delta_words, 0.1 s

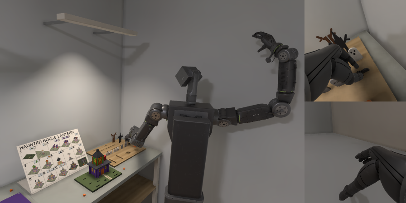R 622 -142 1184, -16 6 99, -45 -89 -2, 81, tips 13 -10 103, 18 89 104, 3 90 105, -11 90 102, -24 88 86. L -173 776 1706, 11 96 26, 87 4 -49, 6, tips 13 -26 104, 13 -52 105, 5 -37 62, -8 -34 55, -18 -33 50. Base. Camera 818, 1 21 98, 100 -6 0

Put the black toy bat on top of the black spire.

R right 0i500500500m500500500r500500500l500500500 L down 10 tipaway 0 close 6t500495500i500504500m499500500r500500500l501500500 B500500500
